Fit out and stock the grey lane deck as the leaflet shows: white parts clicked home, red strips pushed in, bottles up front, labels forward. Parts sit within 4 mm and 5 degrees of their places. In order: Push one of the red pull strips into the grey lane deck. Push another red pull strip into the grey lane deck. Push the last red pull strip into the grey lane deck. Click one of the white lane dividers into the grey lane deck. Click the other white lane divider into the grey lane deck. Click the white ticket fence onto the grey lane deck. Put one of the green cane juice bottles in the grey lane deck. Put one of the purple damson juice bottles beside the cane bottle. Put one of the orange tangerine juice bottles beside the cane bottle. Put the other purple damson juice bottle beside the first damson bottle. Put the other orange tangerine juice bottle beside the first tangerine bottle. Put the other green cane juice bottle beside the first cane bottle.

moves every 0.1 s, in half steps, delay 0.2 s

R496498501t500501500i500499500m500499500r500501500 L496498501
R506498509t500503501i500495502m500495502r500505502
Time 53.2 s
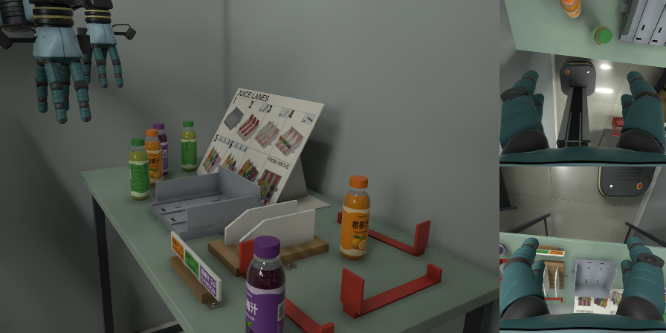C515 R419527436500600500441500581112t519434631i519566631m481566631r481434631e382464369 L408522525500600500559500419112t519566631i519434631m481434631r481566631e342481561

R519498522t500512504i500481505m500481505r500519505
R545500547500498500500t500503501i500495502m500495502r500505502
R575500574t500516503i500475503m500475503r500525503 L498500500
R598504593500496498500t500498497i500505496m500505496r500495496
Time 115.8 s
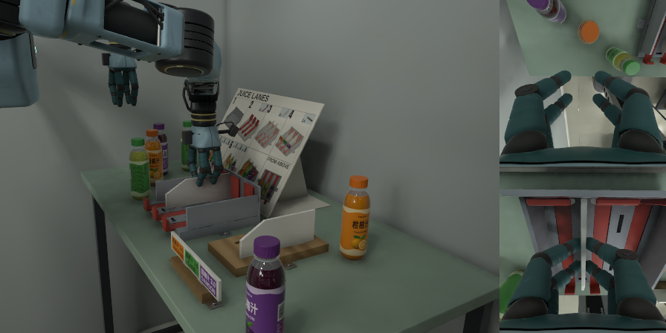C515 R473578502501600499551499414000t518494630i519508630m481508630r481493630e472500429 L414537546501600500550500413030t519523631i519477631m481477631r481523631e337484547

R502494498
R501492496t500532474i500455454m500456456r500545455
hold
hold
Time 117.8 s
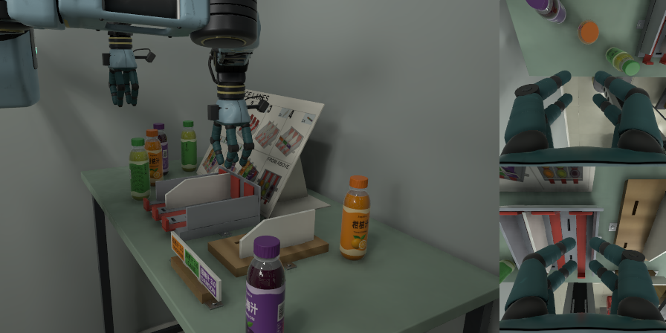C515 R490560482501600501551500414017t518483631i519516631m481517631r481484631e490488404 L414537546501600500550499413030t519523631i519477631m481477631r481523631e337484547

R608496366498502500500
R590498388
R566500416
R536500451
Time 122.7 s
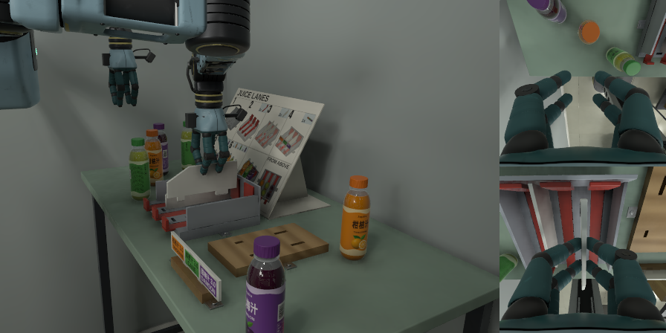C515 R477567485500600499550499413000t518494630i519509631m481508631r481494630e486491411 L414537547500600500550500413030t519523631i519477631m481477631r481523631e337484547

hold
hold
R499500496
hold
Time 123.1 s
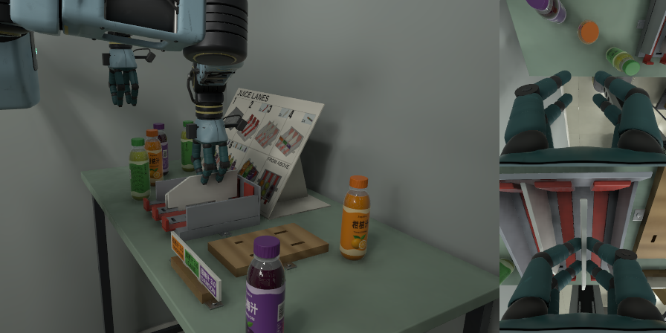C515 R477571486500600500550500413000t518494630i519509631m481509631r481494630e485494412 L414537546501600500550500413030t519523631i519477631m481477631r481523631e337484547

R504502499
R509506504498500498500
R514508509
R517512511497498497500
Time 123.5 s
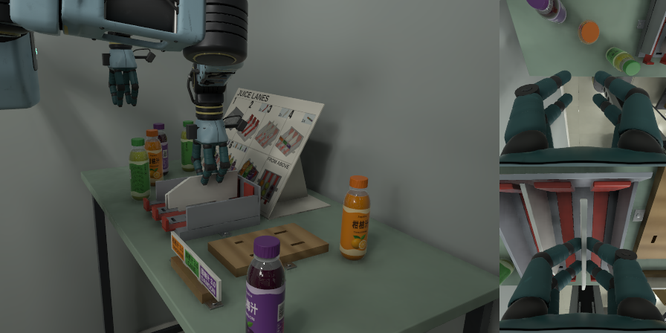C515 R478572486500600500550500413000t518494630i519509631m481509631r481494630e486494412 L414537546500600500550500413030t519523631i519477631m481477631r481523631e337484547

R516512509497498497500
R509512504t500533475m500454452
R504512499
R500512498
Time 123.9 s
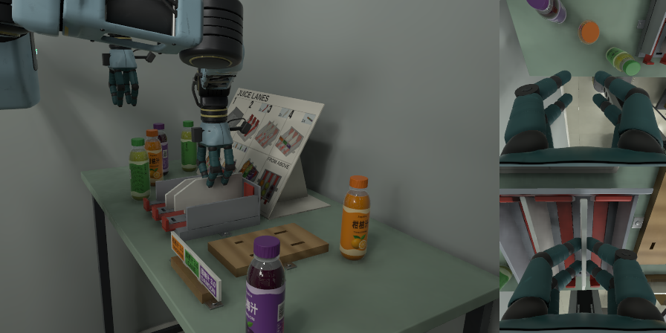C515 R480574488502600498550497414000t518494630i519509631m481509631r481494630e484495415 L414537547500600500550500413030t519523631i519477631m481477631r481523631e337484547

R499510496
R500510498
R500508498
hold
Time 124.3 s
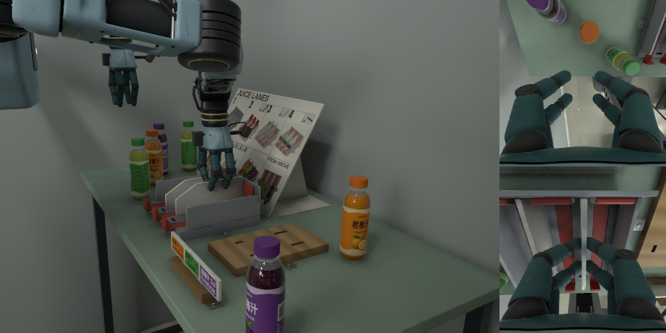C515 R481576488502600498551497414000t518494630i519509631m481508631r481494630e483497416 L414537546501600500550500413030t519523631i519477631m481477631r481523631e337484547

hold
hold
R500506498
R500512498
R500518498
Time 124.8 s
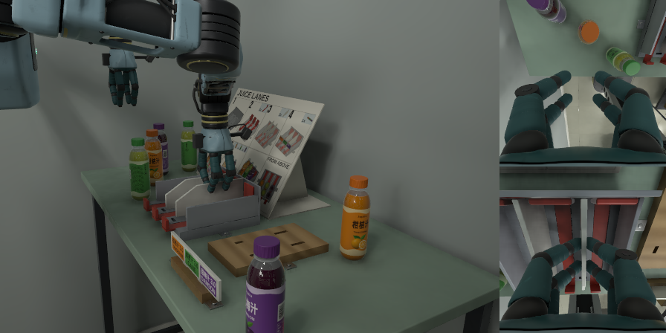C515 R481577488502600498550497414000t518494630i519509631m481508631r481494630e483497416 L414537546501600500550500413030t519523631i519477631m481477631r481523631e337484547

R500518498
hold
Rt500532476
R500504498t500534473i500453452m500454453
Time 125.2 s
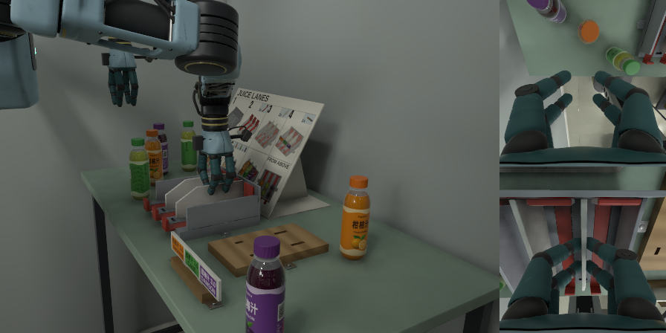C515 R481578488502600498551497414000t518494630i519509631m481509631r481494630e482498417 L414537546501600500550500413030t519523631i519477631m481477631r481523631e337484547

R500496498
R500494498
hold
R500494498
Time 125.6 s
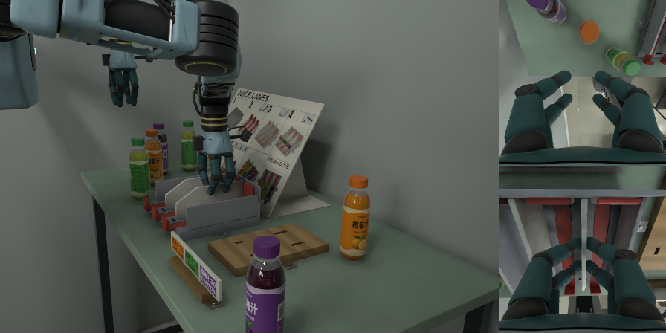C515 R481578488502600498551497414000t518494630i519509631m481509631r481494630e482498417 L414537547500600500550499413030t519523631i519477631m481477631r481523631e338485547

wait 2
R500496498t500527481i500459467m500461468r500537468
R500498498t500510495i500484492m500484492r500515492
Rt500499500i500501500m500501500r500499500
Rt500497500i500503500m500503500r500497500
Rt500495500i500505500m500504500r500495500
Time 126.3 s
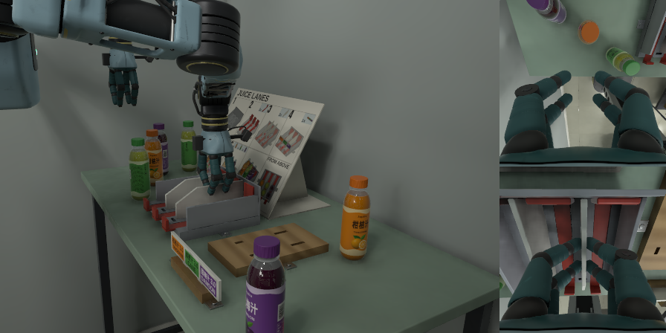C515 R481578488502600498551497414000t518494630i519509631m481509631r481493630e483498416 L414537546501600500550500413030t519523631i519477631m481477631r481523631e337484547

Rt500494500i500505499m500505499r500493500
Rt500495500
Ri500501499m500502500r500497500
hold
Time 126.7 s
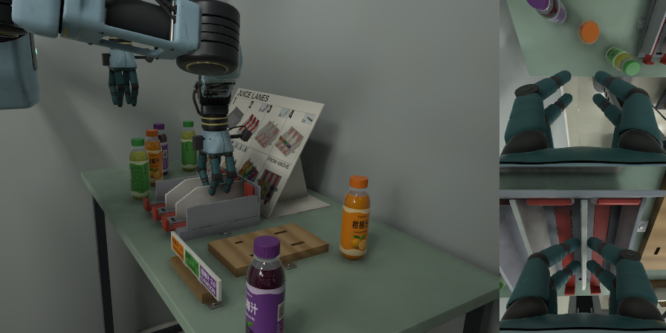C515 R481578488502600498551497414010t518488630i519514631m481513631r481488631e483498416 L414537547500600500550500413030t519523631i519477631m481477631r481523631e337484547

R499494496t500498500i500501500m500501500r500498500
R499476496m500501500
R498456492500502500500
R498434474500510500500e520460471
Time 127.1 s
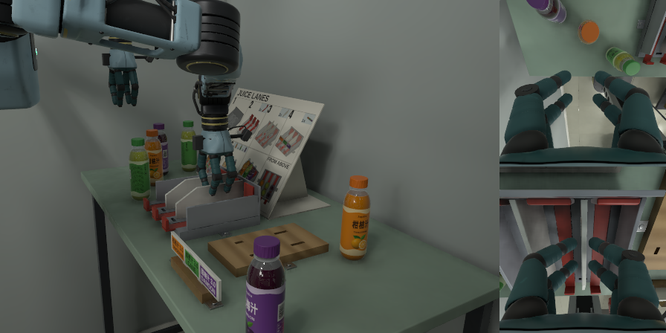C515 R481578488502600498551497414015t518485630i519516631m481516631r481485631e483498416 L414537546501600500550500413030t519523631i519477631m481477631r481523631e337484547

R498424445500522500500e532452448
R498430406500548500500e542448413
R497448376502574502500
R497466353502596502500
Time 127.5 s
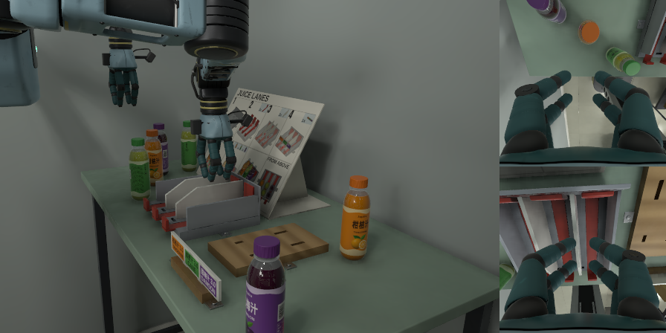C515 R481569485503600498546497411016t518484630i519516631m481516631r481483631e486492412 L414537547500600500550499413030t519523631i519477631m481477631r481523631e337484547

R497478345500606502500
R496488341500610502500
R494496342500610502500
R494500340501610504500
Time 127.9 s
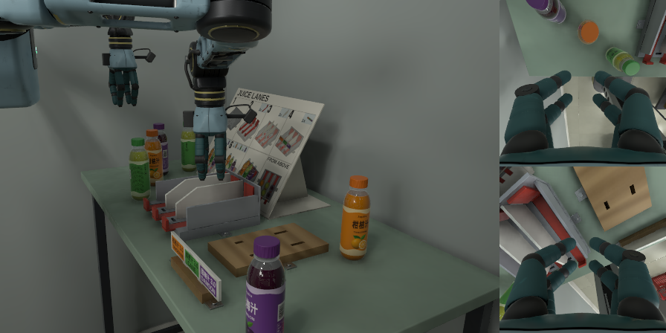C515 R480561459502600500492500400016t518484630i519516631m481516631r481483631e493486390 L414537546501600500550499413030t519523631i519477631m481477631r481523631e337484547

R494502340499610504500
R495506344499600504500
R494510352498584502500
R496516378498558502500
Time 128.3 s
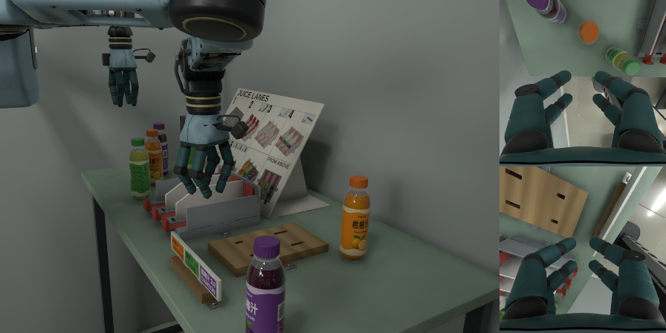C515 R480561436501600501440502420016t518484630i519516631m481517631r481483631e490486363 L414537546501600500550499413030t519523631i519477631m481477631r481523631e337484547

R496518409497534503500
R497514447
hold
R498502492
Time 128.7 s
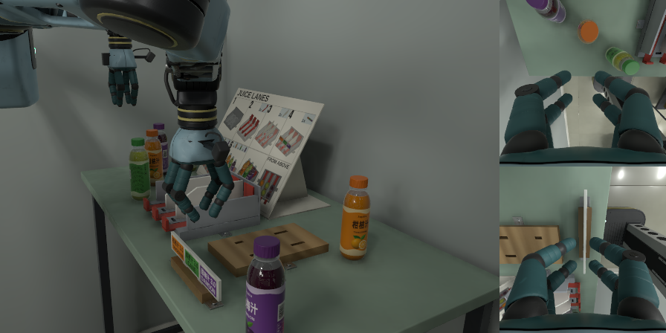C515 R479563414500600501413501450016t518484630i519516631m481517631r481483631e479487341 L414537546501600500550500413030t519523631i519477631m481477631r481523631e337484547

hold
hold
hold
R495514505e511498512
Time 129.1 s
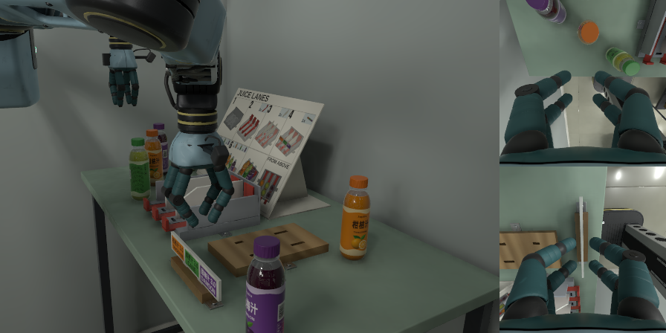C515 R479564412499600500413499451016t518484630i519516631m481517631r481483631e477487339 L414537546500600500550500413030t519523631i519477631m481477631r481523631e338484547

R491532514e520502526
R485558526e532510544
R481576533
R482586531502498498500
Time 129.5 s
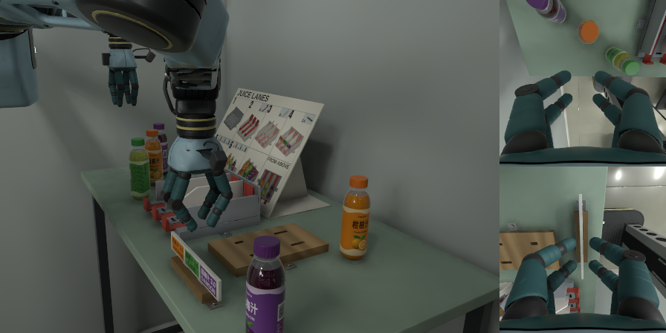C515 R478567413499600500413499451016t518484630i519516631m481517631r481483631e479487340 L414537546500600500550500413030t519523631i519477631m481477631r481523631e337484547

R484586522t500502500i500497500m500497500r500503500
R490570512t500506498i500489496m500489496r500511496
R495552503t500503500i500497500m500496500r500504500
R498530498t500503501i500497501m500497501r500503501
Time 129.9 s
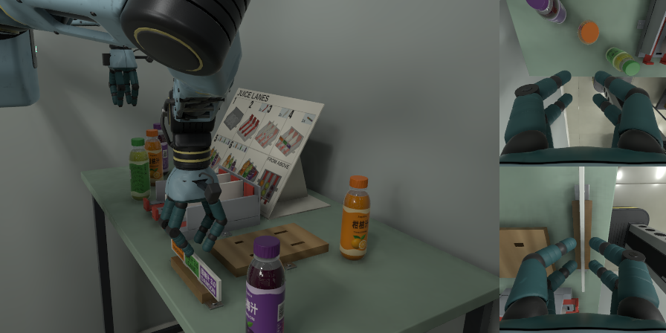C515 R476580418500600499413500450016t518484630i519516631m481516631r481484631e484492350 L414537546500600500550500413030t519523631i519477631m481477631r481523631e337484547

Rm500499502r500496502
Rt500503501i500498501m500497501
Rt500504500i500496500m500496500
Rt500505500i500495500m500495500
